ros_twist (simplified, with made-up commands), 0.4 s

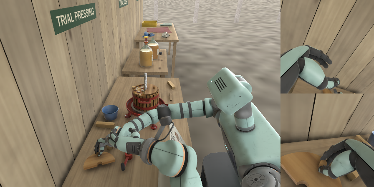R 778 -72 57, 33 27 -91, 63 -77 0, 9, tips 12 29 104, 20 51 105, 5 50 105. L 572 185 440, 32 -90 -29, -94 -34 0, 34, tips 13 -15 105, 20 -62 105, 6 -63 105. Base. Camera 469 615 816, 10 -87 -48, -99 -10 -2

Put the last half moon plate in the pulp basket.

right_twist: {linear: {x: -0.032, y: -0.133, z: 0.149}, angular: {x: 0.00, y: -0.01, z: 0.38}}
right_gripper: {position: 0.000}
right_thumb: {thumb_x: 0.000, thumb_y: 0.000, thumb_z: 0.000}
right_index: {index_x: 0.000, index_y: 0.000, index_z: 0.000}
right_middle: {middle_x: 0.000, middle_y: 0.000, middle_z: 0.000}
left_twist: {linear: {x: 0.000, y: 0.000, z: 0.000}, angular: {x: 0.00, y: 0.00, z: 0.00}}
left_gripper: {position: 0.034}
left_thumb: {thumb_x: 0.000, thumb_y: 0.000, thumb_z: 0.000}
left_index: {index_x: 0.000, index_y: 0.000, index_z: 0.000}
left_middle: {middle_x: 0.000, middle_y: 0.000, middle_z: 0.000}
cmd_vel: {linear: {x: 0.000, y: 0.000}, angular: {z: 0.000}}
